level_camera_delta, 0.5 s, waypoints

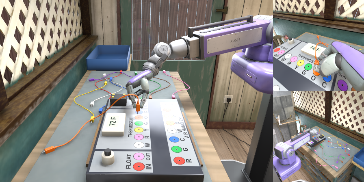R 9 363 710, 10 79 -60, -99 0 -16, 0, tips 14 40 122, 16 63 122, 7 33 70, -8 29 64, -17 31 57. Base. Camera 467, 0 40 92, 100 0 0

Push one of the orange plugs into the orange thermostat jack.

R501505499499500500500t501505498i501494499m499500505r499500502l500500505 B500500500
